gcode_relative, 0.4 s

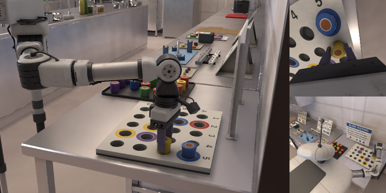R 817 -203 45, -1 0 -100, -12 -99 0, 41. Base. Camera 1018 -999 487, -29 89 -34, 95 32 2

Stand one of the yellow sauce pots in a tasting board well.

G91 G1 X0.4 Y0.2 Z-2.1 A0.0 B0.0 C0.0 S56.4
